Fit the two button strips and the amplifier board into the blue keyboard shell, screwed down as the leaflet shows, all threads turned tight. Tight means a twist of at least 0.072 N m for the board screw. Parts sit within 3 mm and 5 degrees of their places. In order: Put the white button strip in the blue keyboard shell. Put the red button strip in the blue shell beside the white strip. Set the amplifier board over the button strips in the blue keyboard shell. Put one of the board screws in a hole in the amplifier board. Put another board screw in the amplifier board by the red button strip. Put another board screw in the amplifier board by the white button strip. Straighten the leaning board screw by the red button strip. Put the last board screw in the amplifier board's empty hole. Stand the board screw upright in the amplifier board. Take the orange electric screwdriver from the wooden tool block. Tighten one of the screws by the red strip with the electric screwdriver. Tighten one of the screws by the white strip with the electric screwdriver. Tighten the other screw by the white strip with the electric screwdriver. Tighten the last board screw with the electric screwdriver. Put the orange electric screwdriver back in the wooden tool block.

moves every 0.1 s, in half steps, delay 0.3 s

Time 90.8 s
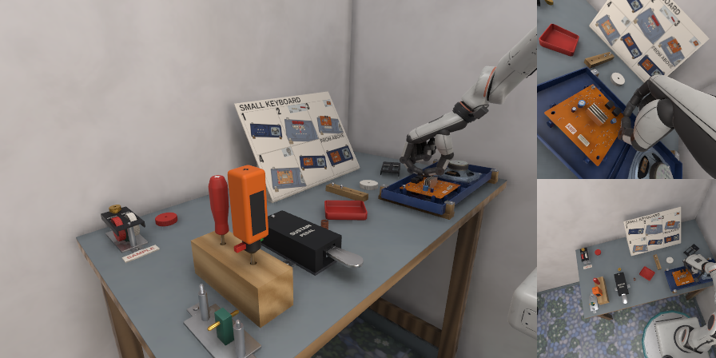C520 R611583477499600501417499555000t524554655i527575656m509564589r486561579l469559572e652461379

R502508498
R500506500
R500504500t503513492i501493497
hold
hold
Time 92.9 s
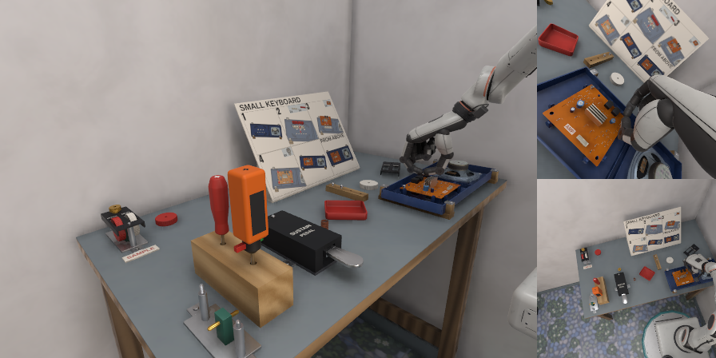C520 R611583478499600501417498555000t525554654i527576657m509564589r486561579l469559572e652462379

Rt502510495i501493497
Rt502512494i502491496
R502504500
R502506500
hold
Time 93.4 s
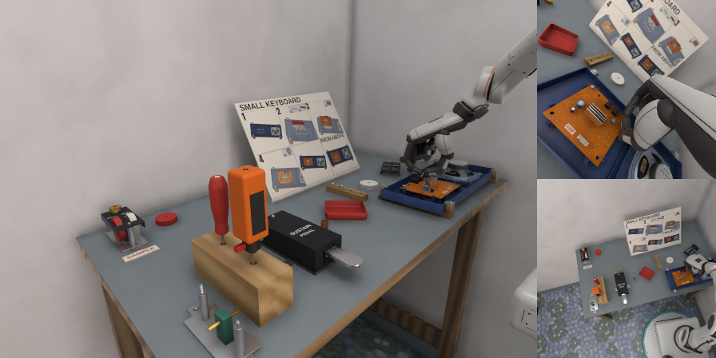C520 R611583478499600501417498555000t524554654i526576657m509564589r486561579l469559572e652462379

hold
R500506498
hold
hold
R500500498
R500494498
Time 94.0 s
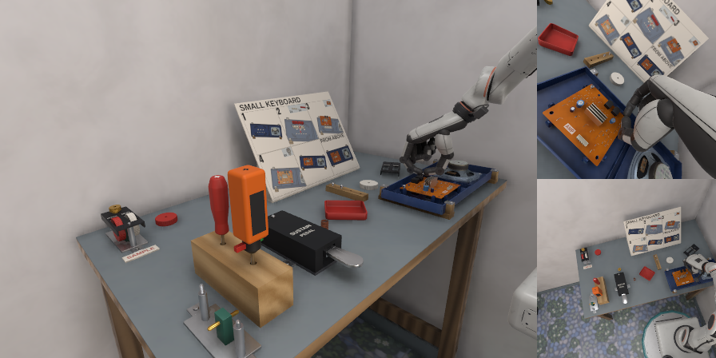C520 R611583478498600501417498555000t525554654i527576657m509564589r486561579l469559572e652462379

R500492498
R500494498
R500500498t502508496i501494497
R500504498t502505497i500496498
R500506498
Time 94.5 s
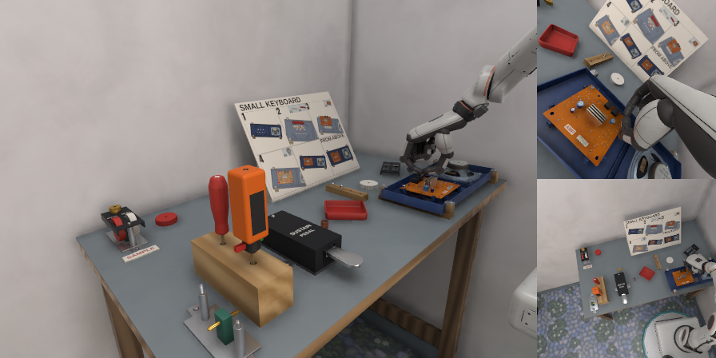C520 R611582478499600501417499555000t524555654i527576657m509564589r486561579l469559572e652461378

R500506498
Rt501506497
Rt501508497i501495498
Rt501509496i501494497
Ri501492496
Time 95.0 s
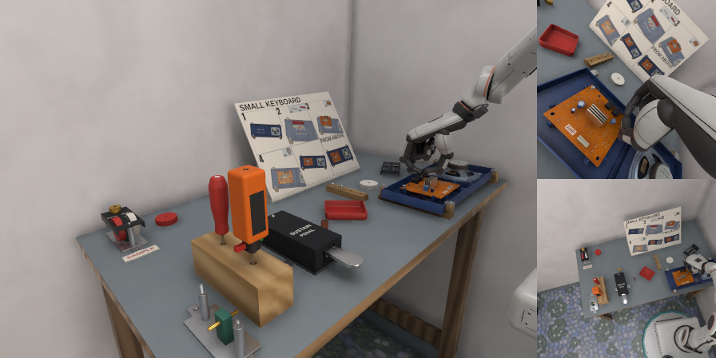C520 R610583477499600501417498555000t525554654i526576657m509564589r486561579l469559572e652461379

Rt502511495i502491495
R500498500i502490495
R502492500
R504492499
R506496499
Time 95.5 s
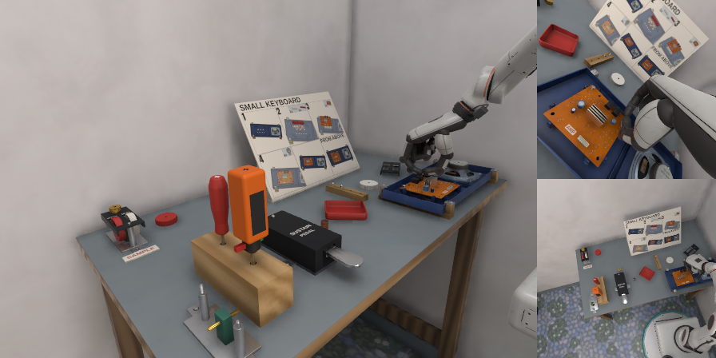C520 R610583477499600501417498555000t525555654i527576657m509564589r486561579l469559572e652461379

R504502499
R502506500
R500508500
R500506498
hold
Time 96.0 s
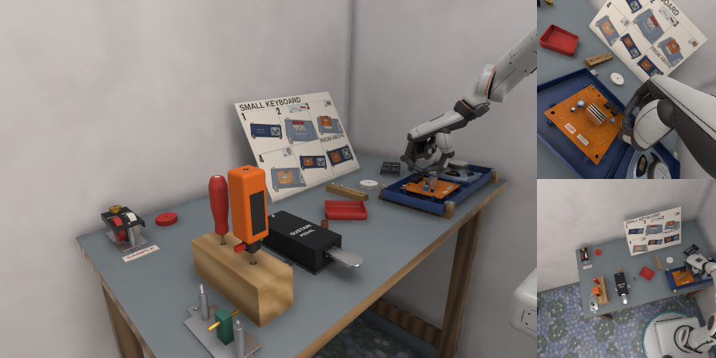C520 R611582477499600501417498555000t524555654i526576658m509564589r486561579l469559572e652461379

hold
R500504500
hold
hold
hold
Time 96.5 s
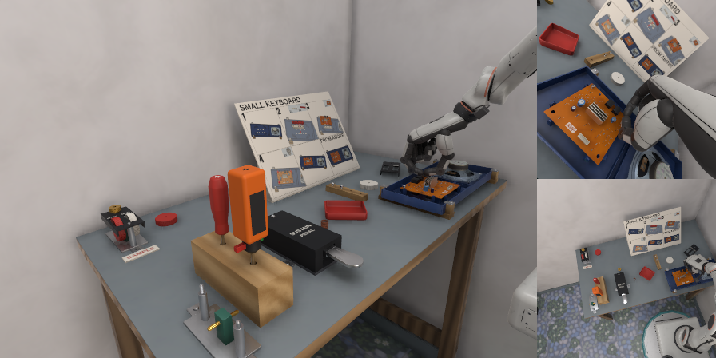C520 R611583477499600501417498555000t524555654i526576658m509564589r486561579l469559572e652462379

R500502498
Ri502489493
hold
hold
Rt502509496i502491494
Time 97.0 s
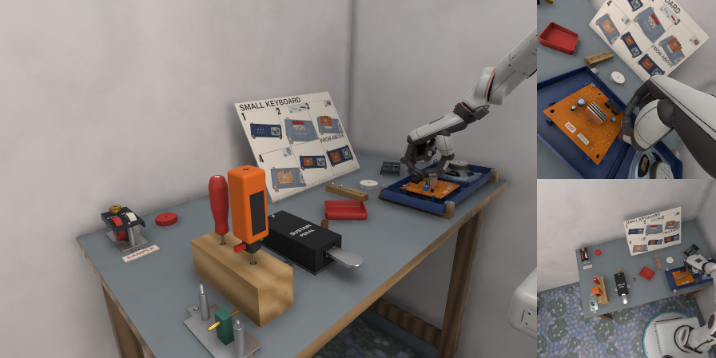C520 R611584478499600501417498555000t524555654i526577658m509564589r486561579l469559572e652462380

Rt501504499i501496498
Rt500499500i500501500
hold
Rt500498500i500502500
Rt500497500i499504500
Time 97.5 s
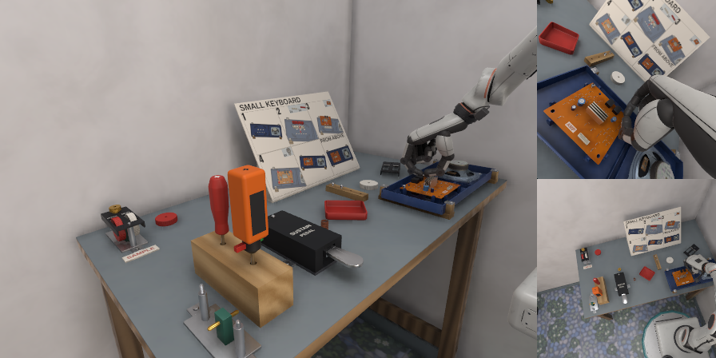C520 R611584478499600501417498555000t524555654i526577658m509564589r486561579l469559572e652462380

Rt500495500i499507500m500500501r500500501l500500501
Rt500493500i498512500m500499507r500499502l500499502
Rt500496501i498511500m500499508r500497509l501497507
Ri499508500m499500508r500498506l502496507
Rm499500508r500498509l501498507
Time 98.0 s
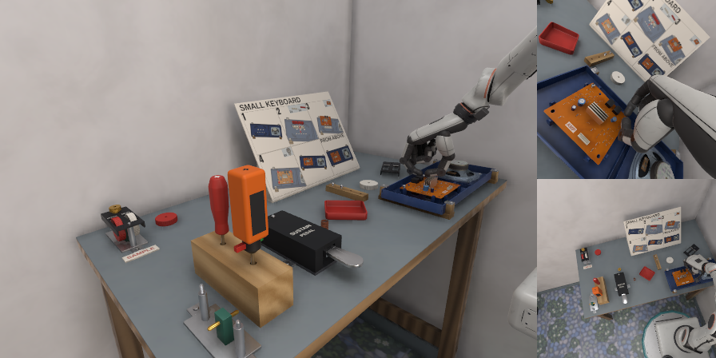C520 R611584477499600501417498555001t524550654i526581657m509564589r486561580l469559572e652462380

Ri500498500m500499507r500499507l501499505
Ri501496500m500500503r500498504l500501504
Ri501495500m500500503r500500503l501500503
hold
R500498500
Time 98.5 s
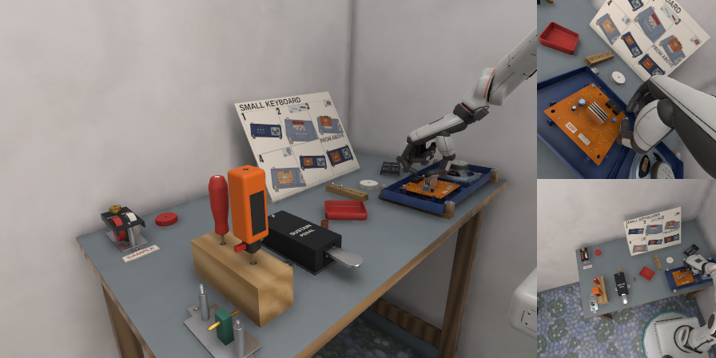C520 R611584477499600501417499555007t524547655i525590657m509562603r486557592l470555582e652462380

R494484499500496500500m500500501
R483468496500492500500i500498499
R461466496500484500500
R440478493500474500500
R426484493500466500500
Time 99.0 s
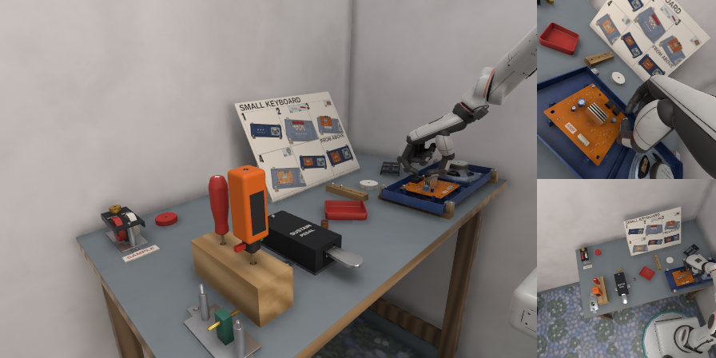C520 R610582478499600501415498553006t524547655i525586657m509562605r486557594l470555585e652461378

R424484493500466500500i499500500
R422486493500466500500
R422488491498464502500
R422492491498464502500
R422496493500466502500
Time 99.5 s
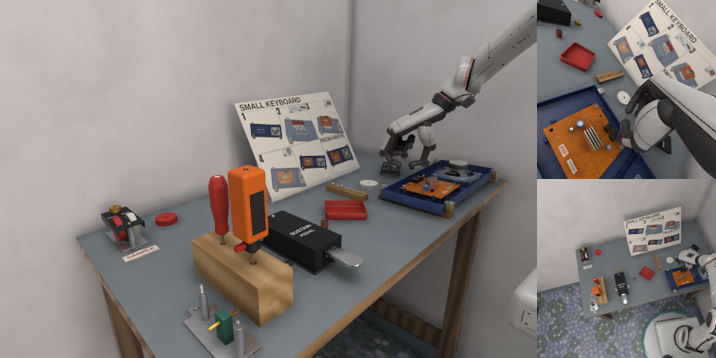C520 R593576476500600501404500529005t524548655i525586657m509562605r486557594l470555585e648463385

R422498491500466502500
R424502491498466502500
R426504493498466502500
R424506493499466504500
R428510492501468504500
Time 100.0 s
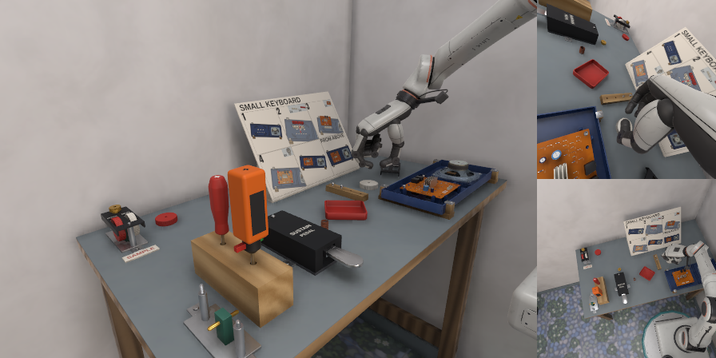C520 R571575473500600501400500496005t524548655i525586657m509562605r486557594l470555585e639467396

R434514492500470502500
R454522493498480502500
R481530497498490502500
R498526500500498502500
R502518500
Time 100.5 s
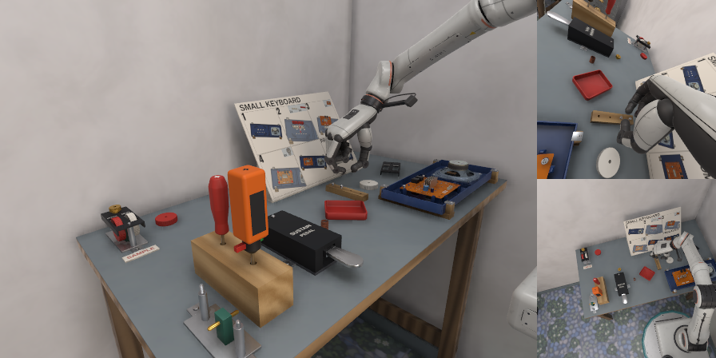C520 R551578471500600500406500466005t524548655i525586657m509562605r486557594l470555585e628475407

R502512498
R502512500
R502512500
R502512500
R502510498
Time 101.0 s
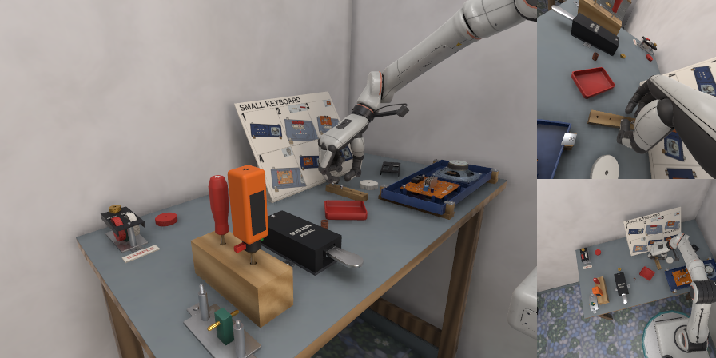C520 R550584471499600500407499464005t524548655i525586657m509562605r486557594l470555585e627477409

R502508498
R502504498
hold
R502498500
R502498500
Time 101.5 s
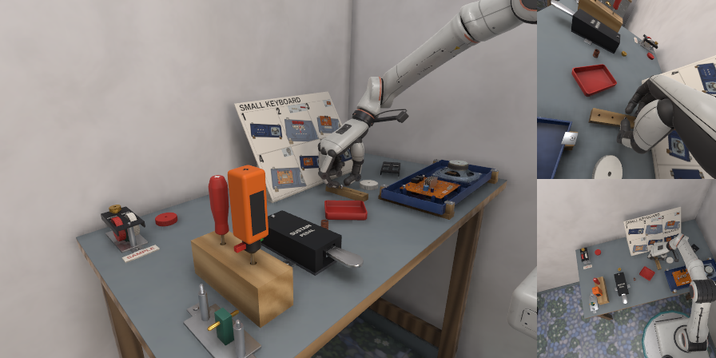C520 R550587471499600500407499464005t524548655i525586657m509562605r486557594l470555585e627478410

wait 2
Rt501504500i501495500
Rt501505500
Ri500495500
Rt500503500i500495500
Rt499503500i500495500
Rt500503500i501494500
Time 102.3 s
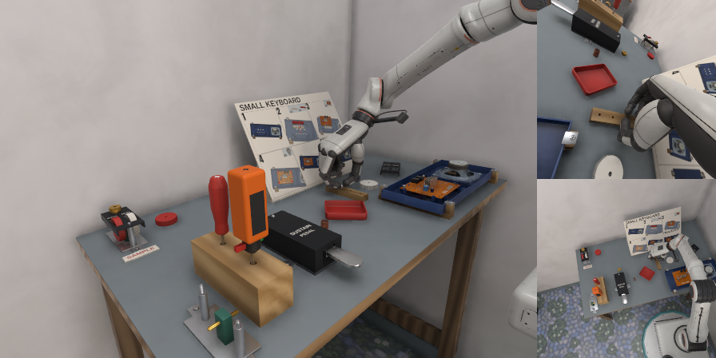C520 R550587471499600500407499464000t525552655i526582657m509562605r486557594l470555585e627478410

Rt500504500i501495500m500500501
Rt500500499i500498499
Rt501503498i501496497m500500498r500500498l500500498
Rm500500496r500500496l500500497
Rt500505498i501495498m500499495r500500496l500500496
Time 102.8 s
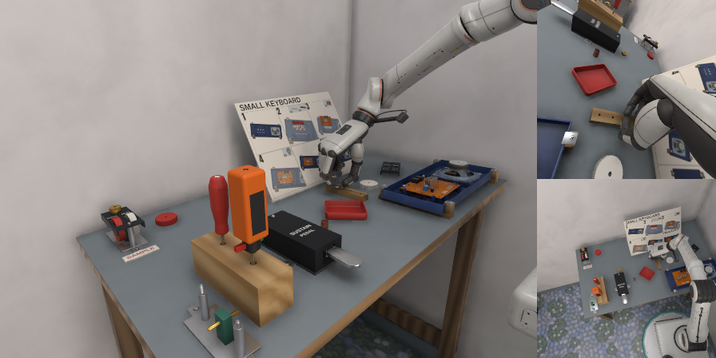C520 R550587471499600500407499464000t524554655i526577658m509562605r486557594l470555585e627478410

Rt500506498i501494497m500500495r500500496l501501496
Rm500500495r500500496l501501496
Rm500500496r500500496l501501497
Rm500500496r500501496l500501497
R504496497m500500496r500501496l500501497
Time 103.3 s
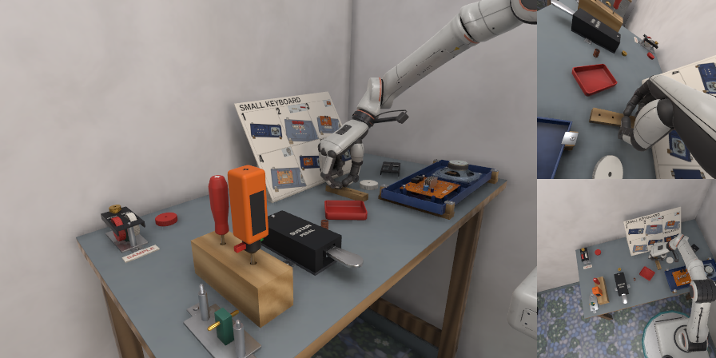C520 R550587471499600500407499464000t525555655i527577658m509562598r486557588l470556579e627478410

R504492497m500500496r499501496l500501497
R502486500m500500496r499501496l500501497
R502482500
R510478499m500502498r500502498l500501498
R530472496500498500500
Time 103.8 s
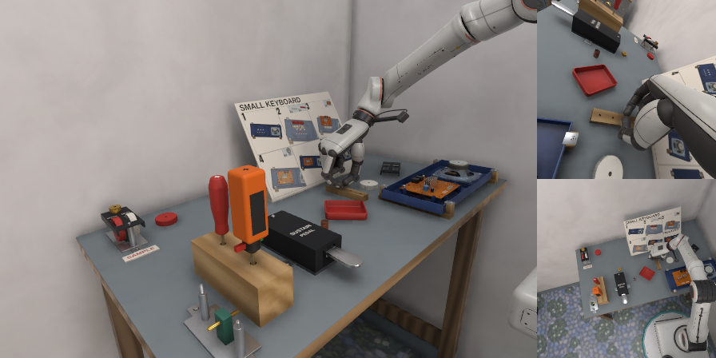C520 R550586471499600500407499464000t525555655i527577658m509562592r486558582l469558574e627477409

R553468492
R579468486500498500500i501493496m500501499r499502499
R599468483500496500500t500506497i501492495m500500499
R607468482t500507497i501491495
R607472482498496498500t501508496i502490494
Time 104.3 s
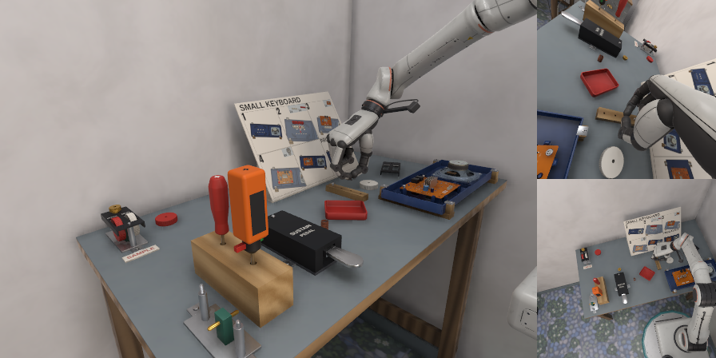C520 R561579470499600501407499463000t525555655i527577658m509564590r486560580l469559572e633472404

R611476482t501510495i502489493
R611482482497496496500i502488493
R612486481497494496500
R611492482
R613498483497496496500
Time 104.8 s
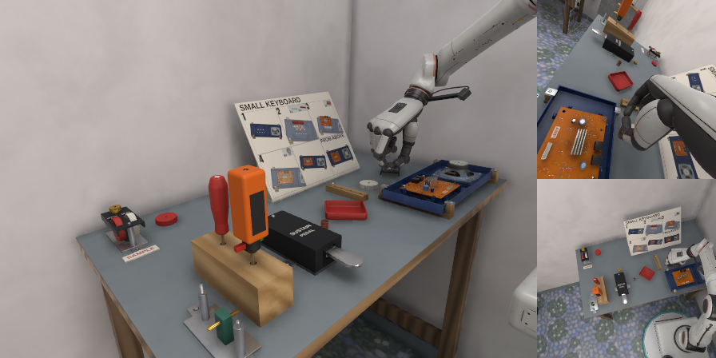C520 R590572465498600501408499460000t525555654i526577658m509564589r485561579l469559572e645465393

R611504482497496496500
R605510483497496496500
R585520485497496496500
R549532493
R520538497
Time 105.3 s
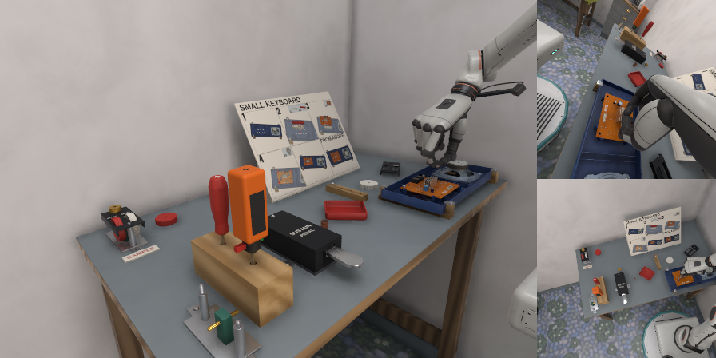C520 R619572461498600501410499457000t525555655i526577658m509564589r485561579l469559572e653463387

R504528499
R500514498
R500508498
R502510498t501506497i502491495
R502510500t500504498i501493496
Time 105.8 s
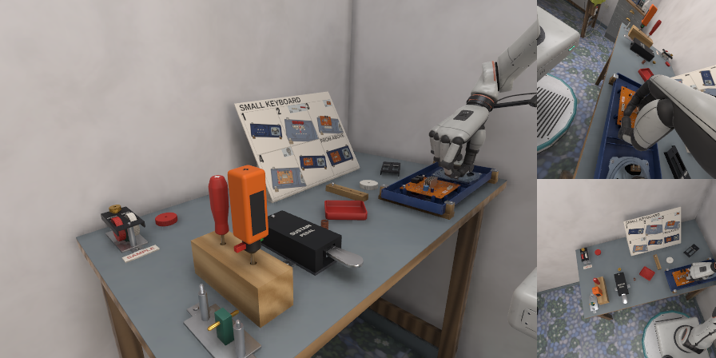C520 R626580460499600500410499456000t525555655i526577658m509564589r485561579l469559572e654464391

R500506500
R500502498
hold
hold
R500504500
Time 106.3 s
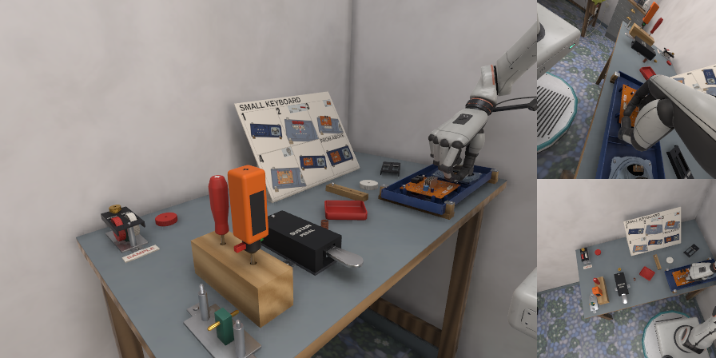C520 R626582460499600500410499456000t524555655i526577658m509564589r485561579l469559572e654465392

R500508500
R500510498
R502506498
R502506498t501505498i502492495
Rt501506498i502491494
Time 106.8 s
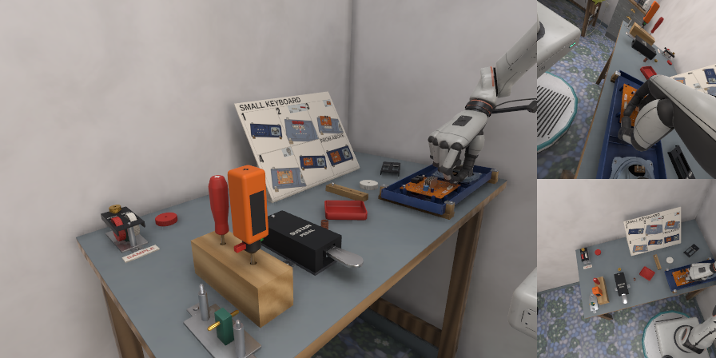C520 R626583460499600500410499456000t524555654i526577658m509564589r485561579l469559572e654465392

Rt501506498i502489493
Rt501507498
Rt502509497i503487491
hold
R500502500
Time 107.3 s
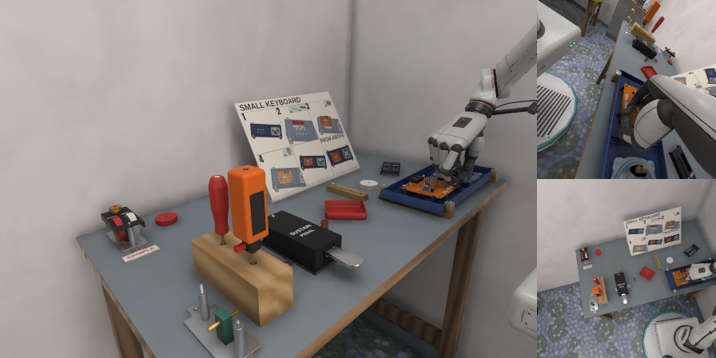C520 R626584460499600500410500456000t524556653i526577658m509564589r485561579l469559572e654465393

hold
hold
Rt501505500i502488492
Rt500501501i501491494
Rt500500502i501492495
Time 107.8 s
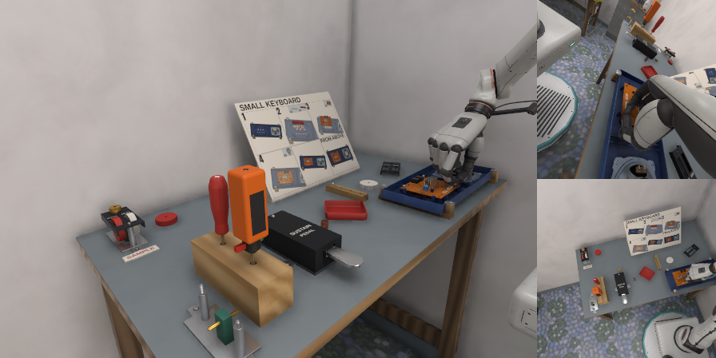C520 R626584460500600500410500456000t525558652i527577658m509564589r485561579l469559572e654465393

Ri501494496m500500501r500500501l501500501
Rt500500501i501495497
Ri500498499r500499500l500500501
Rt500499500i500501500m500500499r500500499l500500499
Rt500498500i500501500l500500499
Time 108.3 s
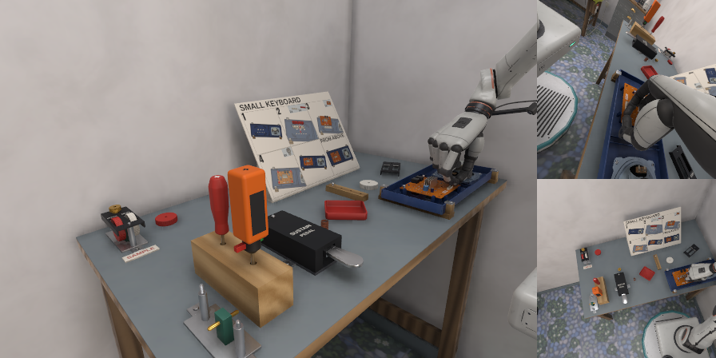C520 R626584460499600500410500456000t524557653i526577658m509564589r485561580l469559573e654465393

Rt500497500i500502500
Rt500497500i500503500
Rt500492501i499508499m500499506r500500504l501498504
Rm500499508r500498505
Rt500495501m500499508r500497510l501497508
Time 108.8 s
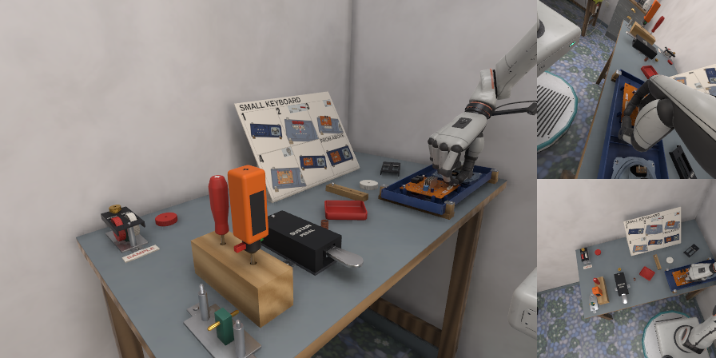C520 R626584460499600500410500456000t524555653i526580658m509564589r486561579l468559572e654465393

Rt500498501i500502499m499500509l501499505
Rm499499507r500500505
Rm500499505r500500503l501500502
R502500498i500499500m500500503r500500503l501500502
Rm500501503l500500502
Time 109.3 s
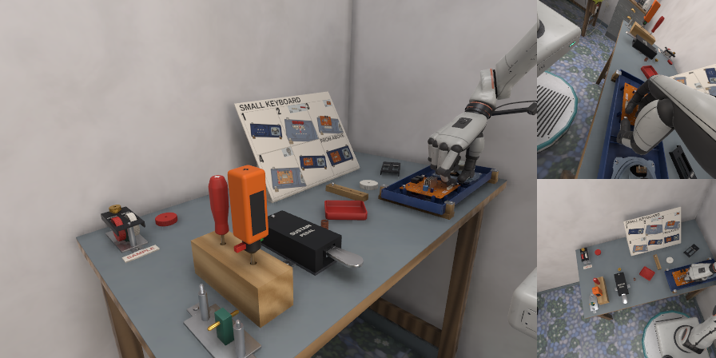C520 R626584460499600500410499456006t524547654i525587657m509562602r486558590l469556580e654465393

Rr500499502l500500503
R500498500t500498500i499501500
R500480500i499502500
R498458500500502500500
R495454505500514500500
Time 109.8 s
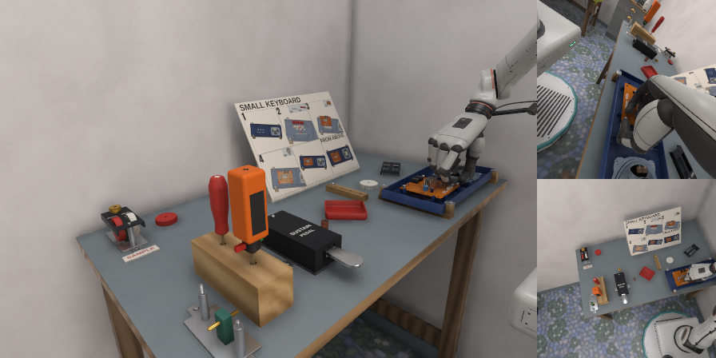C520 R626584460499600500410499456006t524547655i525587657m509562605r486557594l469556584e654465393

R491466509498526500500
R490482514498532500500
R488494516500536500500
R486498514502536500500
R486500514502536502500
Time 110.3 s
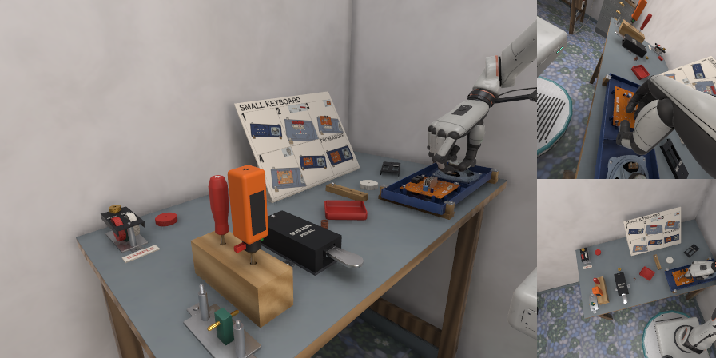C520 R624575462499600499404499471009t524545655i525589657m509562606r486557594l469556584e654463387

R488500514502536502500
R488500514502536500500
R488500512502536500500
R488500514502536500500
R488502514502536500500
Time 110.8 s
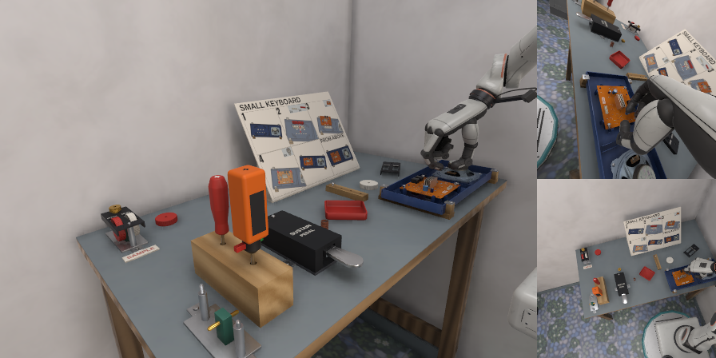C520 R620575466499600499400499505009t524545655i525589657m509562606r486557594l469556585e654462381

R486504514504536501500
R486504514504536501500
R488504514502536500500
R488504514502536500500
R486504512502534500500
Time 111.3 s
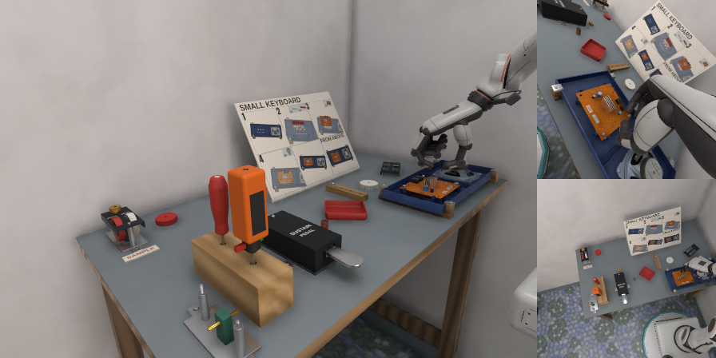C520 R617576470499600500408499538009t524545655i525589657m509562606r486557594l469556585e653461374

R486504514502534500500
R486506514504536499500
R488506514504534499500
R488506512502532500500
R491504509502524500500
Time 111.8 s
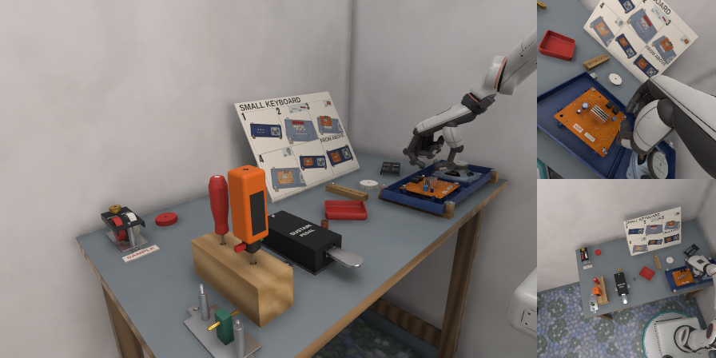C520 R613578475499600500426499567009t524545655i525589657m509562606r486557594l469556585e653460370

R493500505502516500500
R496500503
R500500500502502500500
hold
R500498500
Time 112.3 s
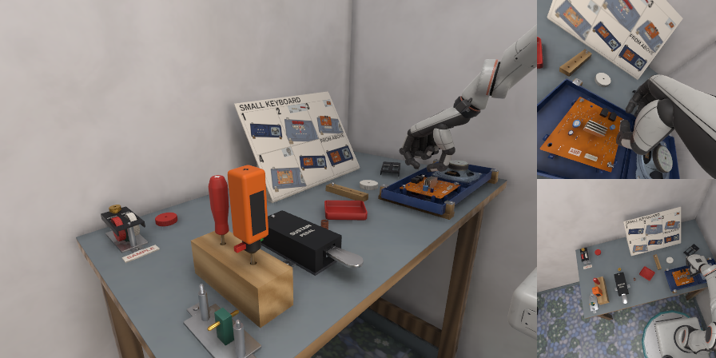C520 R611579477499600501440499580009t524545655i525589657m509562606r486557594l469556585e653460368

R500498500
hold
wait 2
R502508502
R507518503
R506520501
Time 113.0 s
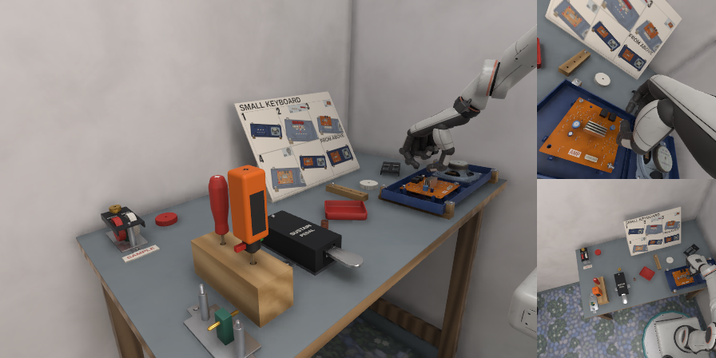C520 R611579477499600501440498580009t524545655i525589657m509562606r486557594l469556585e653460368

R504516499
R500512500
R500508500
hold
hold
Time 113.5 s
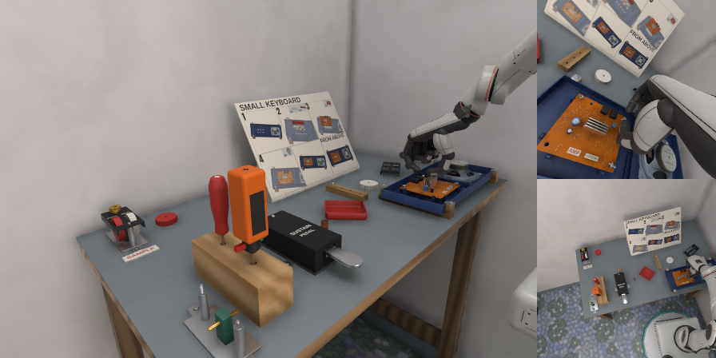C520 R612583477499600501440498580009t524545655i525589657m509562606r486557594l469556585e652461371

hold
Rt500506500i500495500
hold
Ri501495500
Rt500502500i501494500
Rt500502500
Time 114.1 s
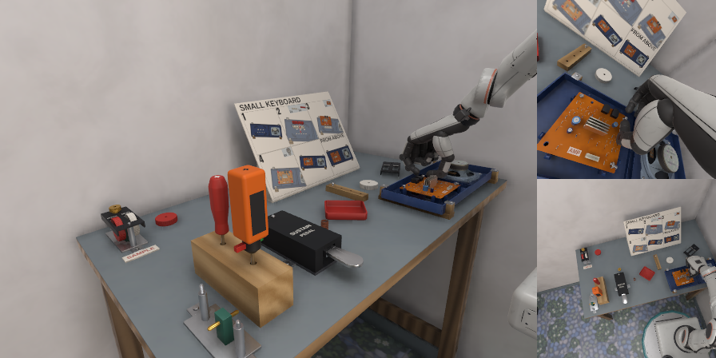C520 R611584478499600501440498580005t524548655i525587657m509562605r486557594l469556585e652461371

Rt500502500i500494500
Rt500503500i500494500
Rt500504500i500494500
Rt500504500
Rt501501499i501497498
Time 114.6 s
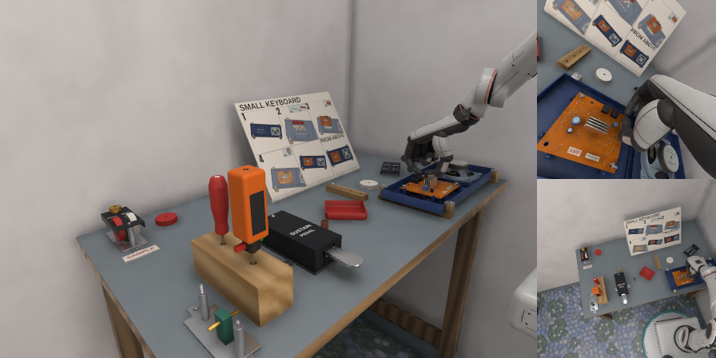C520 R611584478499600501440498580000t524553655i526579657m509562605r486557594l469556585e652461371

Rt501503497i501495496m500500498r500501498l501500498
Rt501505496i501493495m500499495r500500496l501501496
Rr500500496
Rt501507497m500500495r500500496l501501496
Rm500500495r500500496l501501497
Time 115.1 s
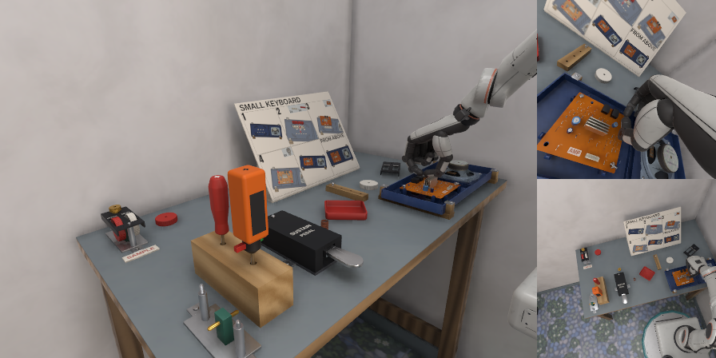C520 R611584478499600501440498580000t524553655i526576657m509562604r486557593l470556583e652461371

Rr500501496l501501497
Rm500500496r500501496l500501497
Rm500500496r500501496l500500497
Rm500500496r500501496l500501497
Ri501495497m500501496r499501496l500501497
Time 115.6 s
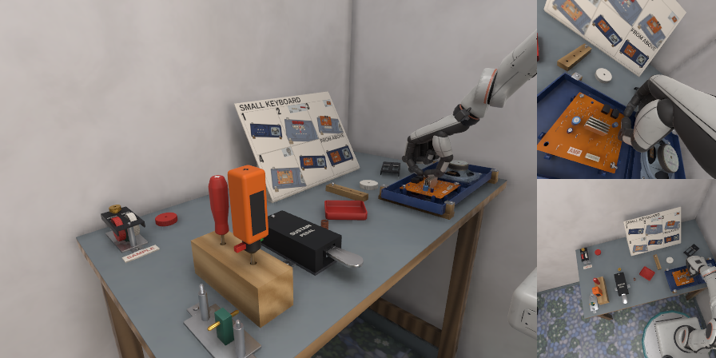C520 R611584478499600501440498580000t524553655i526576657m509561596r486558586l470558578e652461371

R498500498
Rm500502498r499502498l500501498
R497500496
hold
hold
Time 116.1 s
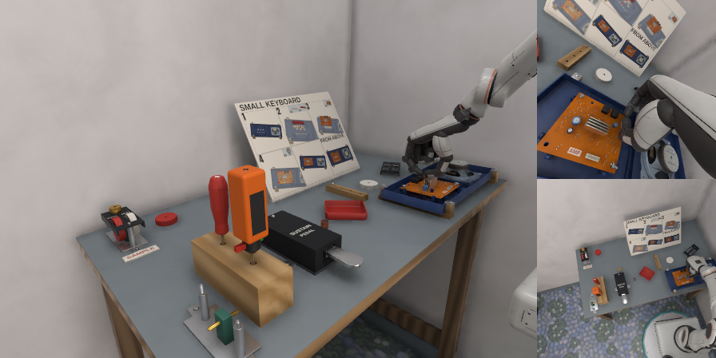C520 R611584477499600501440498580000t524553655i526576657m509563590r486559581l469559573e652461371

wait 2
Rt501503499i501497499
Rt500499500i500499500
R498500498i500501500
Rt500498500i499502500
Rt500497500i499503500
Rt500496500i499504500
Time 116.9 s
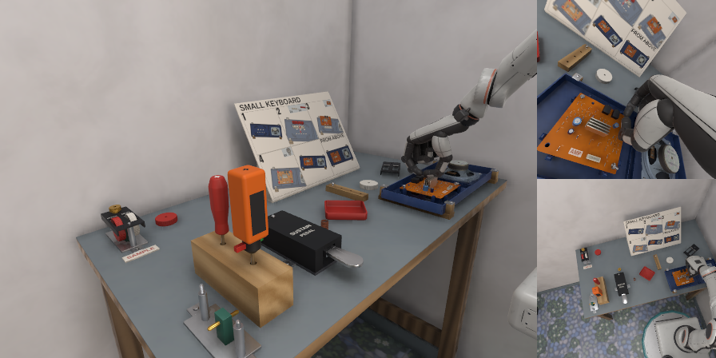C520 R611584477499600501440498580000t524553655i526577657m509564590r485560580l469560572e652461371

Rt500494500i499508499m500498504r500500504l501497503
Rt501497500i499509499m500497506r500498505l500498504
Ri500506500m500498511r501496506l501497508
Ri500501500m500500509r500498508l501499505
Rm499501508
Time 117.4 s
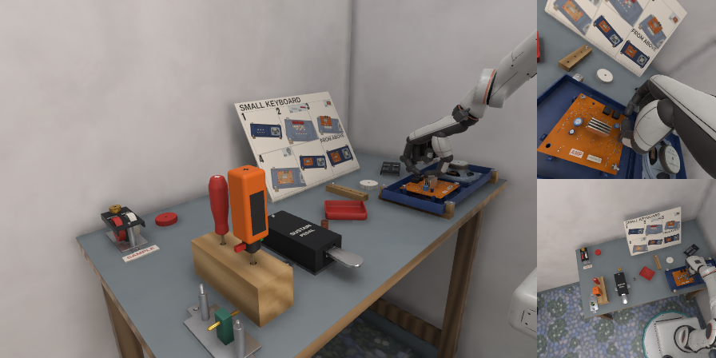C520 R611584477499600501440498580005t524547655i525586656m509562593r486559583l469558575e652461371

Rm499500503r500501505l500500502
Ri500499500m500500503r500500503l500500502
Rr500500503l500500502
Rl501500502
R496490499m500501501
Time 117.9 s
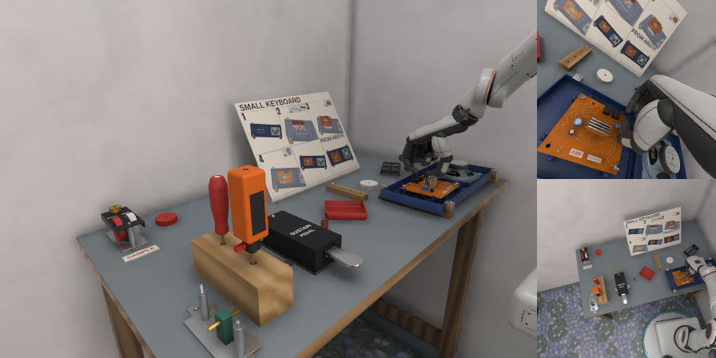C520 R611584477499600501440498580006t525547655i525587657m509561604r486557593l469556582e652461371

R488474500500498500500l501499502
R464464499500492498500
R433470500500486498500
R411478501500484500500
R405482502500482502500
R403484500500482502500
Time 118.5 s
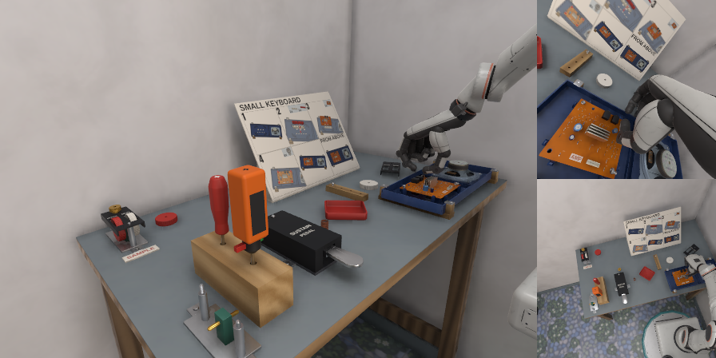C520 R605579477499600501437499578006t525547655i525587657m509562606r486557594l470556584e652460370

R401486500498482502500
R401490500500482502500
R401496500500480502500
R401502498501480504500
R401506500501482504500
